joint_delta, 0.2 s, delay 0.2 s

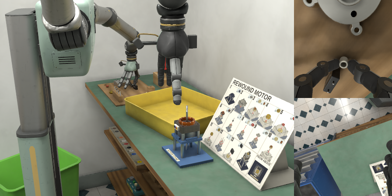R joints 7 133 -14 105 -74 40 12, 362 -558 1229, 0 0 -100, 0 100 0, 126, tips 0 -75 145, 23 74 147, 0 74 147, -23 74 147. L joints 67 75 -123 37 -45 37 -64, 294 811 832, 1 -1 -100, 69 73 0, 9, tips 0 15 144, 23 -96 135, 0 -12 146, -23 -95 136. Torso joints 814. Base. Camera 241 -1492 1528, 6 94 -32, 100 -7 -3

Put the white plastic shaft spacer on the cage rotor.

R501500499501500500500500 L705608535645308327407491t500497499i500503502m500504498r500500500 B500500500
